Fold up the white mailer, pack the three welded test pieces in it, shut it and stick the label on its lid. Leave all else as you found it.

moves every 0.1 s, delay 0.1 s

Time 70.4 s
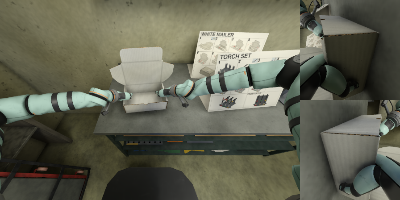C551 R519614357498573568400502495014t513526605i517553605m503552605e592534301 L465612351486572568402498483004t512470603i517454602m503453602e387557285 E500543

L500512499t505471485i500511495
R499501501 L500512500
hold
hold
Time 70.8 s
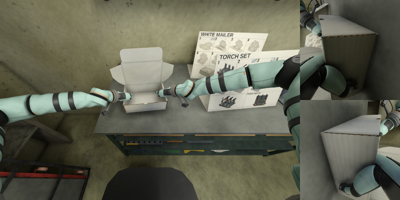C550 R519614358498573568400502495014t513526604i517553605m503552605e592534302 L465613351486573567402497482004t510470603i517454602m503453602e387558286 E500543

Lt503484494i500505498m500503499
L499511500t501500500i499500500m500501500
Lt500501500i500499500m500499500
L498512501t501501500i500498500m500498500
L499512501t501500499i500497500m500497500
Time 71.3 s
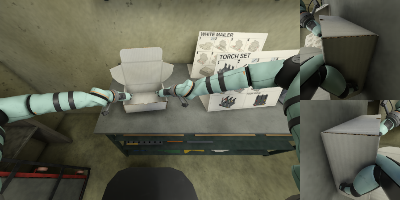C550 R519614358498573568400502495014t513526604i517553605m503552605e591534302 L465614351487574566402497483007t509473603i517454602m503453602e387557286 E500543

L500512501
L500512502t502499499i500500501
L500512502i500502500
Lt503497499
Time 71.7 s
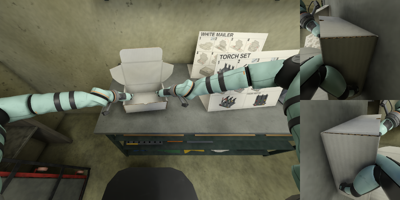C550 R519614358498573568400502495014t513526604i517553605m503552605e591534302 L466614351488575565401498483013t508476603i517451603m503451602e388557286 E500543

Lt503496499
L498509502t503495499
L497507502t503494499
L498506502
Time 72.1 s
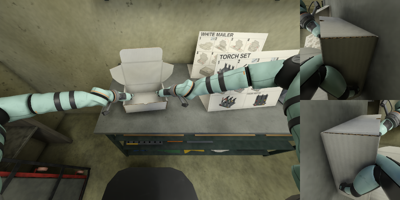C551 R519614358498573568400502495014t513526604i517553605m503552605e591534302 L466614351488575565401498484012t510476603i517453602m503450602e388557286 E500543

Lt502494499
Lt502493498
hold
Rt499500500i500503500m500503500 L499506501t502497499i500495501m500496501
R499498501501498500500t499493500i500509500m500509500 L499501501t502502500i501489502m500490502
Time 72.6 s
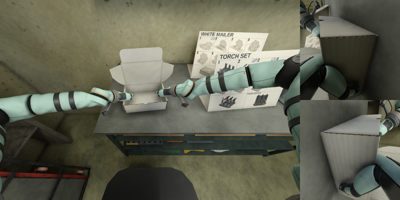C551 R519614358498573568400502495014t513526604i517553605m503552605e592534302 L466614351487574566401498484011t511475603i517453602m503450602e387557286 E500543

R500494500502496501500t499491500m500509500 L499494501t503504501i501488502m500490502
R500480500t500491500 L499481501t503505502i501491502m500492502
R501463498 L499467499t502505502i500495501
R505452494499504502500t501498500 L498457496501499499500t500504501i500497501
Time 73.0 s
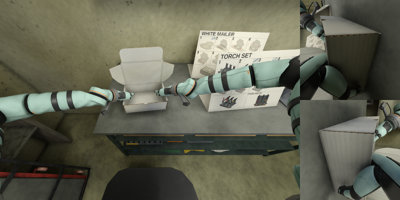C551 R519610357495572569400502491030t512518604i517561605m503561605e593531299 L466610350488573567401498484025t514479604i518442605m503440605e387555284 E500543

R511452490495509504500 L496455494498496497500t499502500
R520464486491515506500t500501500 L490462491494489494500
R529477483488520509500t500501500 L483472487490484490500t499501500
R533484481486523510500 L480480486488482488500
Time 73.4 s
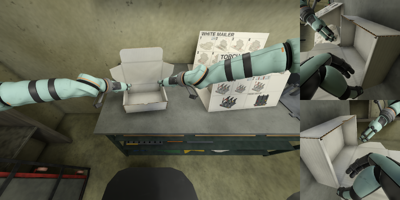C551 R523593355498575566400497500032t513516604i517561605m503562605e596514292 L464595349487575565402501479031t514482604i518439605m503439605e384544281 E500543

R533486481486523510500 L479484486488481488500
R533487481486523510500 L479485485488481489500
R534487480486524510500 L478486484488481489500
R535487480486524510500 L478486485488481488500
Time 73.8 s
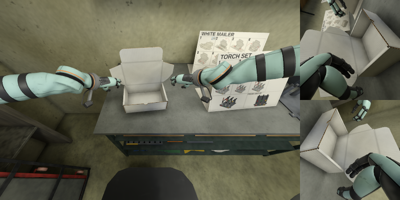C551 R539586345506588547409485539032t513517604i517561605m503562605e605506280 L453586342485588544415512449032t513483605i518439606m503439605e378537273 E500543

R535487480486524510500e511484470 L478486485487481488500
R535487481486524510500e514490469 L478486485487481488500
R535487481486524509500e522503467 L478487485488481489500
R535487481486524509500e528515465 L477486485488482489500
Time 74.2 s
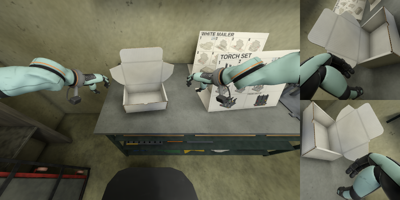C551 R552581337504596529428483568032t513517604i517561605m503562605e612501266 L445581335492596526433514427032t513483605i518439606m503439605e374531262 E500543

R533489481486522509500e527522467 L479487486489483489500
R521493487491513506500e516515480 L488492491493489493500
Re504505495 L496497496
R501499500
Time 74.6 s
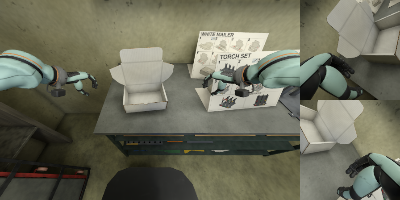C551 R565576329496599509456490589032t513517604i517562605m503562605e623509252 L436576329504600509457510410032t513483605i518439606m503439605e371526253 E500543

hold
hold
hold
R501498497 L500498498
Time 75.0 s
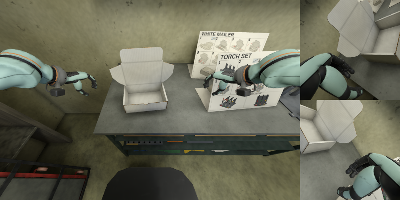C551 R566576329496600508458491590032t513517604i517562605m503562605e623509252 L436576329504600508458509410032t513483605i518439606m503439605e371526253 E500543

R501498497 L499498498
R500499498 L499499498
hold
hold
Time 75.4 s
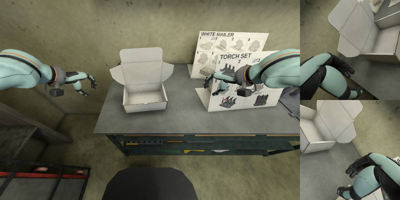C551 R566576328496600508458491590032t513517604i517562605m503562605e623509252 L435576329504600508458509410032t513483605i518439606m503439605e371526252 E500543

hold
Re501504502
Re505512502
Re507516501
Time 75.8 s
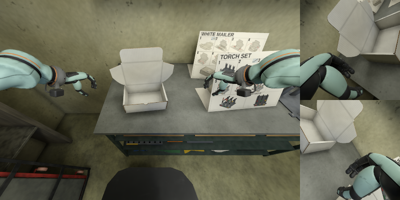C551 R566576328496600508457491590032t513517604i517562605m503562605e624510251 L435576329504600508458509410032t513483605i518439606m503439605e371526252 E500543

Re506516501
Re505515502
Re505514502
Re503510502
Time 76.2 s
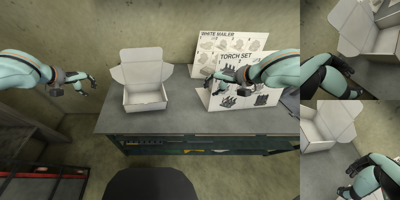C551 R566576328497600508458491590032t513517604i517562605m503562605e627517251 L435576328504600508458509410032t513483605i518439606m503439605e371526252 E500543

Re503511502
Re503511502
Re503511502
Re502511503
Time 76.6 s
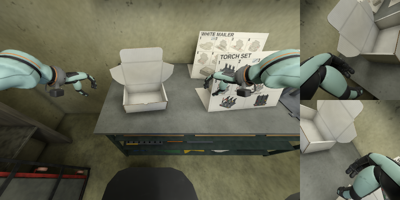C551 R566576328497600508458491590032t513517604i517562605m503562605e629521252 L435576329504600508458509410032t513483605i518439606m503439605e371526252 E500543

Re502511503
Re502512503
Re503513502
R500499499500500500500e503515503
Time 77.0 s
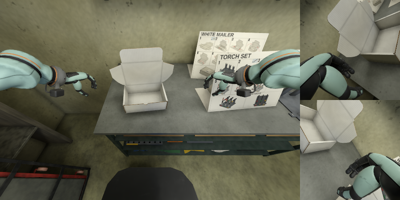C551 R566576328497600508458491590032t513517604i517562605m503562605e630526252 L435576329504600508458509410032t513483605i518439606m503439605e371526252 E500543

Re503516503
Re502514503
hold
hold
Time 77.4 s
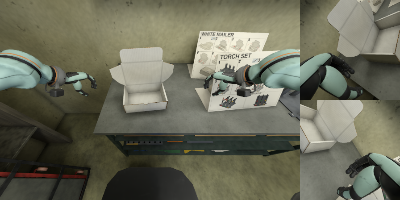C551 R566576328496600508458492590032t513517604i517562605m503562605e631532253 L435576328504600508458509410032t513483605i518439606m503439605e371526252 E500543

hold
hold
R500498499 B500497500
B500492500
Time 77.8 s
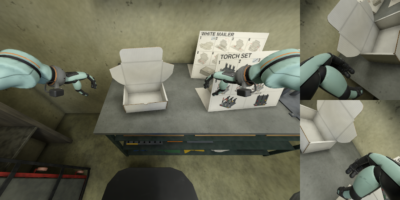C551 R566576328497600508458492590032t513517604i517562605m503562605e631532253 L435576328504600508458509410032t513483605i518439606m503439605e371526252 E500543

B501484500
B501476499
B501469499
B501463499
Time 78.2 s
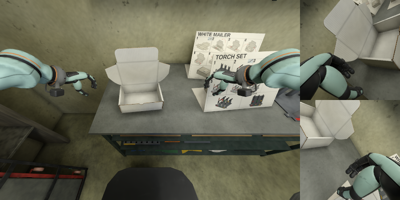C551 R567576328497600508458492590032t513517604i517562605m503562605e633532252 L436576329504600508458509410032t513483605i518439606m503439605e373526253 E500543

B502456499
B502450499
B502444498
B502440498
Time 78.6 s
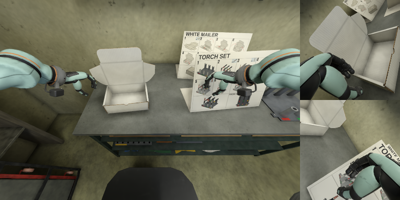C551 R566576328497600508458492590032t513517604i517562605m503562605e629532252 L436576328504600508458509410032t513483605i518439606m503439605e369526252 E500543

B502436498
B502433498
B502431498
B502430499
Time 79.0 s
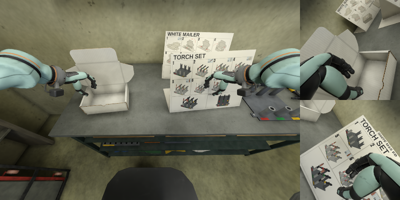C551 R566576328497600508458492590032t513517604i517562605m503562605e631532252 L436576328504600508458509410032t513483605i518439606m503439605e371526252 E500543

B502429499
B502430498
B502431498
B502433498
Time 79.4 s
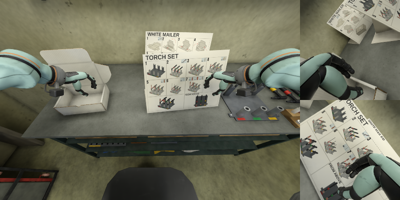C551 R566576328496600508458491590032t513517604i517562605m503562605e627532253 L435576328504600508458509410032t513483605i518439606m503439605e367526252 E500543

B502435498
B502439498
B502444499
B502449499
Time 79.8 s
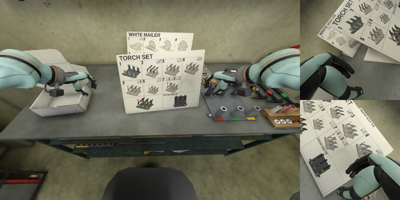C551 R566576328496600508458491590032t513517604i517562605m503562605e627532253 L435576328504600508458509410032t513483605i518439606m503439605e367526252 E500543

B502454499
B501461499
L498499499 B501468499
L497499498500500500500 B501475499
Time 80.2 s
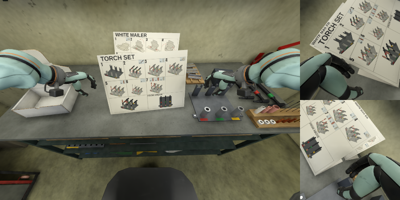C551 R566576328496600508458491590032t513517604i517562605m503562605e628532253 L435576328504600508458509410032t513483605i518439606m503439605e368526252 E500543

L497499499 B501482499
B500490500
hold
hold
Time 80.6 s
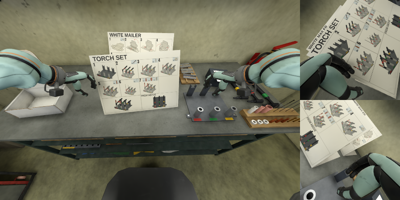C551 R566576328496600508458491590032t513517604i517562605m503562605e630532253 L435576328503600508458508410032t513483605i518439606m503439605e370526252 E500543

hold
hold
hold
R504497525501507500500t500502500i500499500m500498500
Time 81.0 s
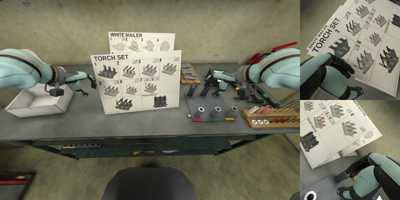C551 R566576328497600508458492590032t513517604i517562605m503562605e632532253 L436576329504600508458509410032t513483605i518439606m503439605e372526253 E500543

R506494552503514501500t500505500i500495500m500495500
R505494562504517501500
R504495562504517500500t501508498i500495499m500498499
R504496560504517500500t500501500i500499500m500499500
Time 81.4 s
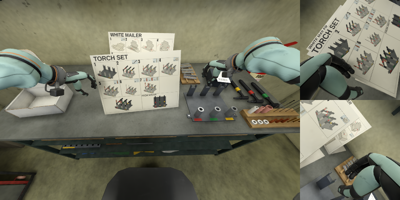C551 R568574350497599511476488596023t513521604i517557605m503557605e627540266 L435576329503600508458508410032t513483605i518439606m503439605e371526252 E500543

R505499558505517500500t501508498i500495499m500497499
R506506555505516500500t501517495i500489497m500493498
R505515552505515499500t500502500i500498500m500499500
R504525545504513499500t499493502i500505501m500502501
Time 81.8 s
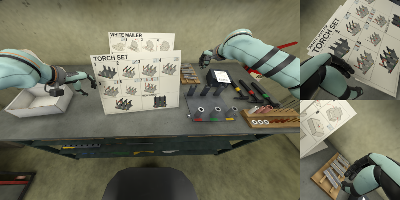C551 R571576375500599516499484599005t514533602i517550603m503553604e616547284 L436576328504600508458509410032t513483605i518439606m503439605e371526252 E500543

R503532539504511500500t499488503
R503536535504510500500
R503535530503509499500
R502522518
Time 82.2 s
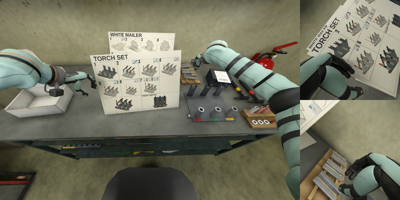C551 R572591392503598519515481597021t513523604i517557605m503556605e603555294 L436576328504600508458508410032t513483605i518439606m503439605e371526252 E500543

R501507505502502500500
R501499499502501500500
hold
R501501500
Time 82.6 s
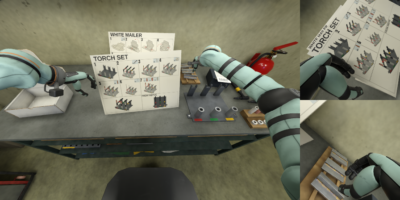C551 R573595396504598520518479596021t513522604i517557605m503556605e599558296 L436576328504600508458509410032t513483605i518439606m503439605e371526252 E500543

R501514504
R502526508
R502526507
R501520504
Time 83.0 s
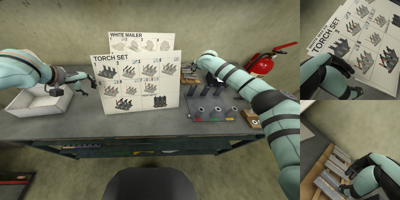C551 R573603398504598520518480596022t513522604i517557605m503556605e596561297 L436576328504600508458508410032t513483605i518439606m503439605e371526252 E500543

R501516500e494505502
R501512498
R501505498
R500501499
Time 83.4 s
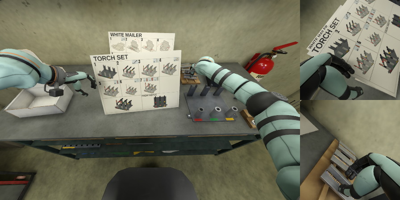C551 R574610399504598520518479596021t513522604i517557605m503556605e594564298 L436576328504600508458509410032t513483605i518439606m503439605e371526252 E500543

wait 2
Rt500502500i500498500m500498500
Rt500505500i500496500m500495500
hold
Rt500504500i500496500m500495500
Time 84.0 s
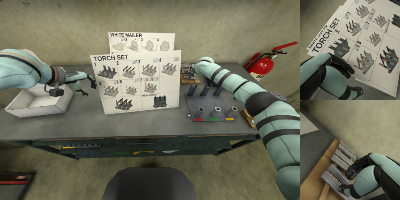C551 R573610399504598520518479596020t512523604i517556605m503555605e594564298 L436576328504600508458509410032t513483605i518439606m503439605e371526252 E500543

Rt500503500i500496500m500495500
Rt500503500i500496500m500495500
Rt500503500i500496500m500495500
Rt500504500i500496500m500495500
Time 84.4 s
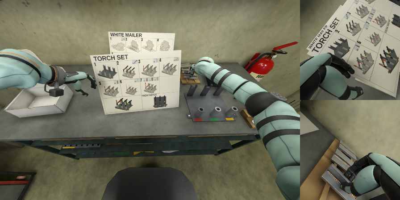C551 R573610399504598520518479596008t513528604i517550605m503548605e594564298 L436576328504600508458509410032t513483605i518439606m503439605e371526252 E500543

Rt500504500i500496500m500495500
Rt500504500i500495500m500500499
Rt500499500i500495500m500501499
Rt500504499i500497499m500496499
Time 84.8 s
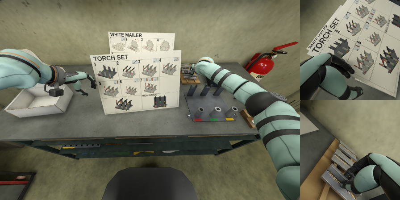C551 R573610399504598520518479596002t513531605i517546606m503546606e594564298 L436576328504600508458509410032t513483605i518439606m503439605e371526252 E500543

Rt502515494i500492496m501492497
Rt503524489i499486493m501489496
R500497498t503527487i499484492m501490495
R500491498
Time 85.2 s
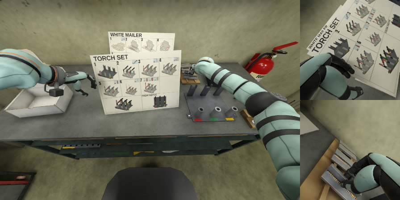C551 R573610399504598520518479596000t513532604i518545605m504545606e594564298 L436576328504600508458509410032t513483605i518439606m503439605e371526252 E500543

R501482498t503525488
R501467497i500484492m500490495
R500454493
R500448480499501500500
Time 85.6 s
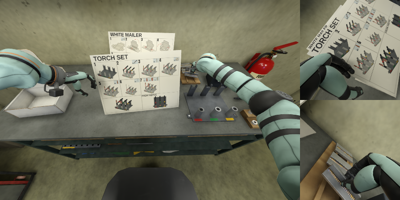C551 R574603399504598520518479596000t513533604i516545605m505544606e596561297 L435576328504600508458508410032t513483605i518439606m503439605e371526251 E500543

R500447466498501501500e526475487
R500449456498501501500
R500455449497502501500
R500467442496502501500
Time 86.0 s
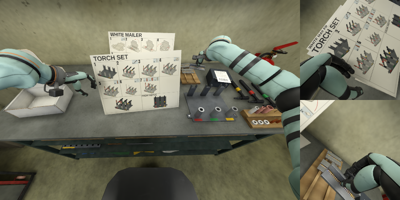C551 R573581386504598519520480596000t513533604i519544605m505544606e607551291 L436576328504600508458509410032t513483605i518439606m503439605e371526252 E500543

R500479436496503501500
R500492433496503500500
R500500432496503501500i498486493m499489494
R500505432495503501500
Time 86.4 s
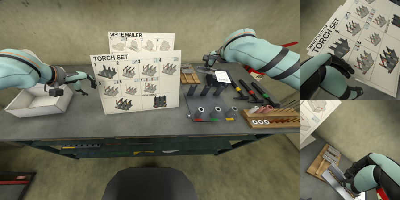C551 R573572363503599516523483596000t513533604i519544605m505544606e620543278 L435576328504600508458509410032t513483605i518439606m503439605e371526252 E500543

R500507432495503501500
R500508432495503501500
R500507436495502501500
R500504459i500484492m500491494
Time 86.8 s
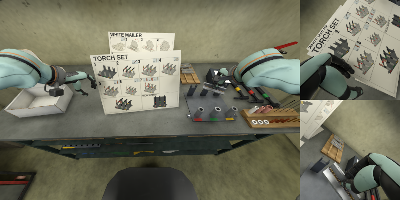C551 R573575330503599511528488595000t514533604i516545605m505543605e628535262 L435576328504600508458509410032t513483605i518439606m503439605e371526252 E500543

R500500485498501500500
hold
R500499501
Ri498486493m497489494
